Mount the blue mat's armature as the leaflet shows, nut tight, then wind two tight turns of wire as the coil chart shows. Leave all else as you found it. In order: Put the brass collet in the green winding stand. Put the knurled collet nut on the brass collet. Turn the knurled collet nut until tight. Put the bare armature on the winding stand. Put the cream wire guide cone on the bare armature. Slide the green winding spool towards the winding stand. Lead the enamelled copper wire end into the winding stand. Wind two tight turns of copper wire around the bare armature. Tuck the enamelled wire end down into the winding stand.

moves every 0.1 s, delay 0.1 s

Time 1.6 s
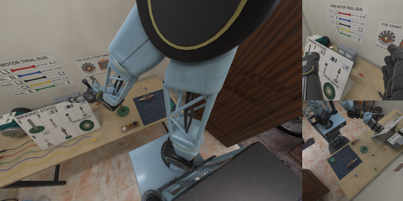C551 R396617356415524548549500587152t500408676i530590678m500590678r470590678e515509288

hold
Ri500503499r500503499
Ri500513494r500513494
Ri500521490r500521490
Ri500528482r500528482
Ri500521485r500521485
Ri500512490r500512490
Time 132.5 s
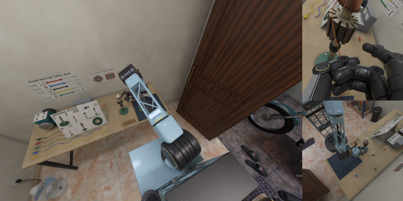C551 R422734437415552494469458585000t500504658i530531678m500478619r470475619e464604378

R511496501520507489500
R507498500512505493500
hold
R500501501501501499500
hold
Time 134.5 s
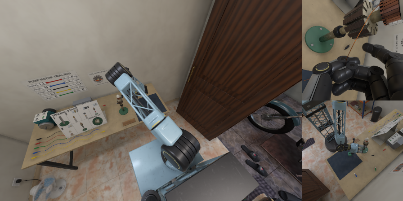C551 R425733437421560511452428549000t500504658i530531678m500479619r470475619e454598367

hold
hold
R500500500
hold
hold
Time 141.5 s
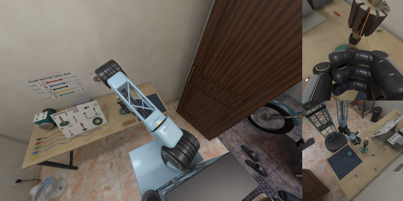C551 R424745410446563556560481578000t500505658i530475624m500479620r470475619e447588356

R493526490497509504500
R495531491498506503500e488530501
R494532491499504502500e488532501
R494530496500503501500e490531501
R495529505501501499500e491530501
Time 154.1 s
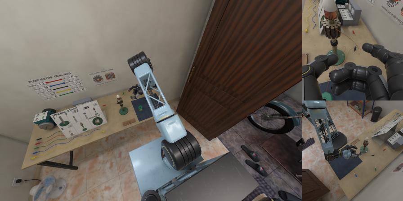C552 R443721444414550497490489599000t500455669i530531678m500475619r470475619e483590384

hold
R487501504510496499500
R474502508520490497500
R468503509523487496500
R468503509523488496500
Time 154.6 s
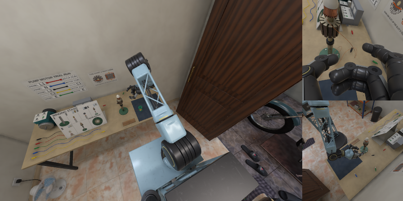C551 R434721447415553498477467592000t500455669i530531678m500475619r470475619e478591382

R471503509522489496500
R473504507519491497500
R475507504511495498500
R479510502
R482512501501500500500
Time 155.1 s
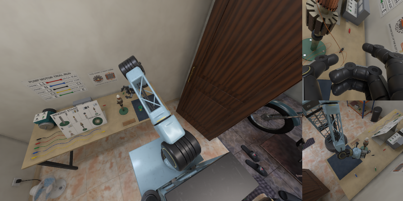C552 R420725450418557501464446576000t500455669i530531678m500475619r470475619e470595378

R483512501
R482512501
R484511500
R490507499
R496502499
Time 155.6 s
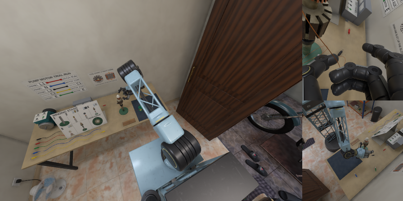C552 R412731450418557501464445576000t500455669i530531678m500475619r470475619e467600378

hold
hold
Rt500505499
Rt500517498
hold
Rt500517498
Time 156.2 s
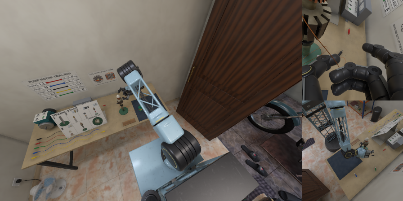C552 R412731450418557502464445576000t500466668i530531678m500475619r470475619e467600378

Rt500516496
Rt500516496
Rt500516495
Rt500515495
Rt500514495
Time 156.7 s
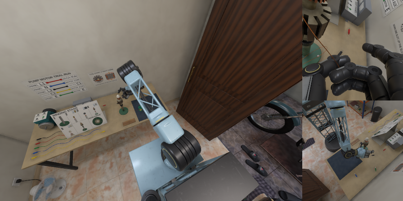C552 R412731450418557502464445576000t500487663i530531678m500475619r470475619e467600378

Rt500513495
Rt500513496
Rt500512495
Rt500512495
Rt500512495
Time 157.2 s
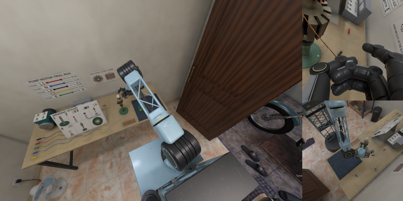C552 R412731450418557502464445576000t500500659i530531678m500477619r470475619e467600378

Rt500511495
R503500498501500500500
R511502494505499499500e496496496
R517504490508498498500
R518504487509497497500
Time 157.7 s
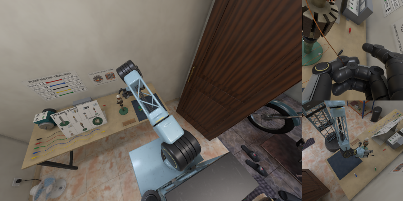C552 R416732447418558504462441571000t500503659i530531678m500478620r470475619e465599377

R519504488509497497500
R519505488508497498500
R518506488508498498500
R518505488509498498500
R515504489507498498500
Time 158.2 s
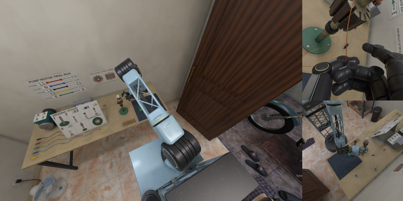C552 R426734441420560510457432559000t500503659i530531678m500478620r470475619e465595375

R509502494504499499500
hold
hold
hold
hold
hold
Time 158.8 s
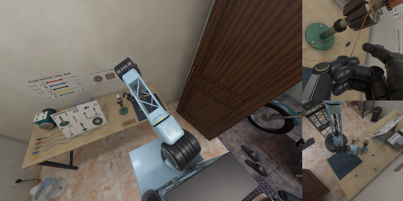C552 R428735440421560512455430556000t500503659i530531678m500478620r470475619e465595375

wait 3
Rt500511492i500495501
Rt500514491i500489497
Ri500489497
Rt500514491i500489497
Ri500489496
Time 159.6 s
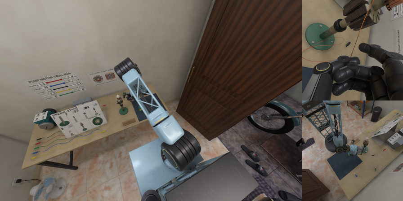C552 R428735440421560512455430556000t500505659i530520676m500480620r470475619e465595375

Rt500514491i500489496
Ri500489496
Ri500490495m500495499
Rt500513491i500490495
Ri500490495m500495499
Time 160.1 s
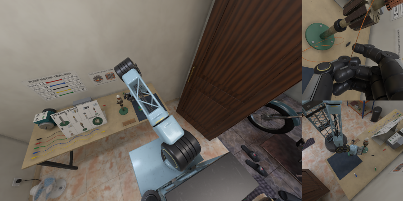C552 R428735440421560512455430556000t500506660i530504669m500480620r470475619e465595375

Ri500490494
Ri500491494
R500500500499500500500i500491494
R500500500495503500500i500491493m500495499
R500500500492506501500i500491493
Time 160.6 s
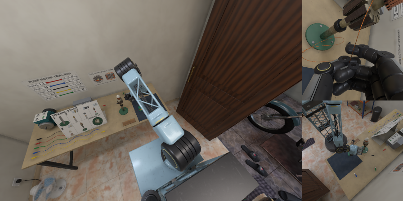C552 R428735440421560511456432559000t500506660i530491661m500481620r470475619e465594375

R501500500491507502500i500492493
R501500501491507502500i500492493
R501500501494505501500i500492493
Ri500493493
Ri500495494
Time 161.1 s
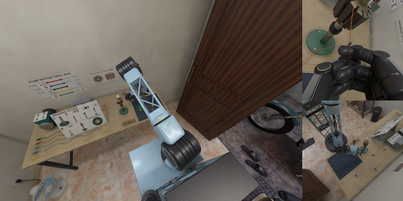C552 R428735440421560512464439571000t500506659i530479650m500481620r470475619e467594376

R500500500i500497495
Ri500499496
Ri500499496
Rt500512491i500499496
Ri500499496
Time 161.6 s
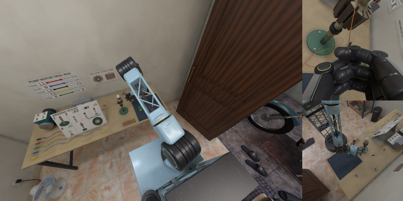C551 R428735440421560512464439571000t500507659i530476644m500481620r470475619e467594376

Rt500510493i500499496m500495499
Ri500499496
Ri500499496
Rt500509493i500499496
Ri500500496m500495499
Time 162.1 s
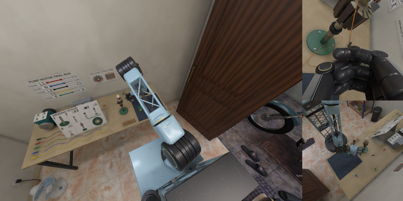C552 R428735440421560512464439571000t500507659i530475638m500482620r470475619e467594376

Ri500500496
Rt500510493i500500496
Ri500500496
Ri500500496
Ri500500496
Ri500500496
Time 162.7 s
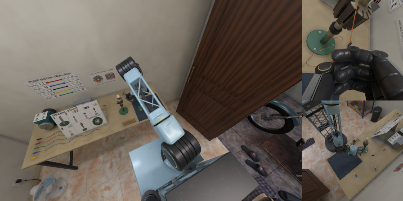C552 R428735440421560512464439571000t500507660i530475632m500482620r470475619e467594376

Ri500500496
Ri500500496
Ri500500496
Ri500500496
R504502495497505500500i500500496
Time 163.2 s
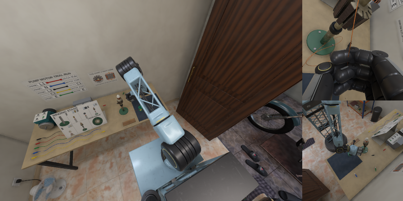C552 R428735440421560512464439571000t500507660i530475626m500482620r470475619e467594376

R510506486492514499500e496491494
R513508478489520499500e496488492
R512508475488522501500e499488494
R509508474488522503500e499490495
R506508474488523505500e498493496
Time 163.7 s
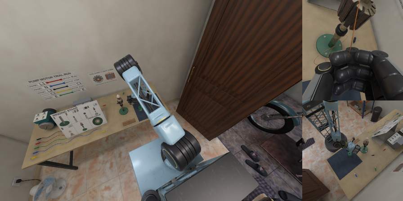C552 R434739430427563526492454589000t500507660i530475624m500482620r470475619e466588373

R502508473488523506500e497495496
R499508473488522506500e495496495
R495508474489522506500
R492508475490523506500
R489507476490523506500
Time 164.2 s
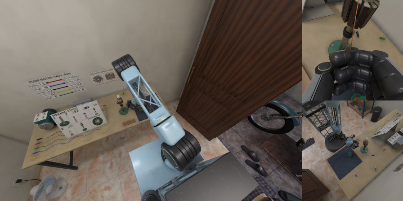C552 R433744416435563543536476590000t500507660i530475624m500482620r470475619e463587371

R487507478491523507500
R484507480492523508500e483504488
R481507481492523508500
R484505486494518506500
R492502494497509502500
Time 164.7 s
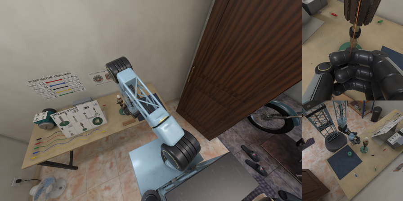C551 R426747406447563557571496571000t500507660i530475623m500482620r470475619e457588366

hold
R500499500
hold
hold
hold
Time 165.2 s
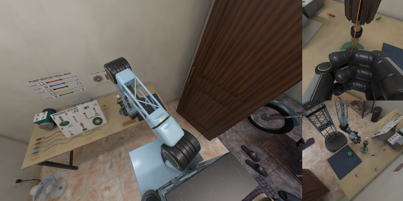C551 R425747406448563558572496569000t500507660i530475623m500482620r470475619e456587365

R499514499499499502500
R497528497498499503500
R493533497497501504500e496533511
R490530497497504503500
R490527503499503501500
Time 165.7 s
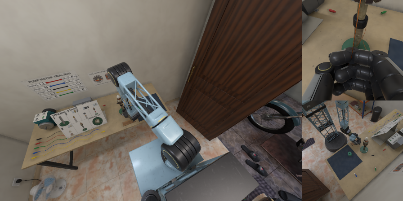C552 R422759405447563556574502568000t500508659i530475623m500482620r470475619e455600369

R492525511502501499500
R494522518503500496500
R494519519503500494500
R493514519502499493500e488510492
R493510518501498492500
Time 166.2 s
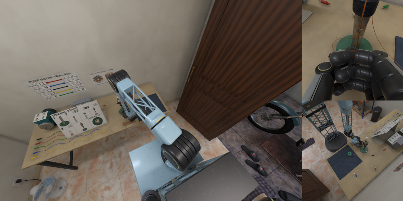C551 R418770414451565559574494567000t500508659i530475623m500482620r470475619e450610368

R493506515
R494504510500500498500
hold
R499500502
hold
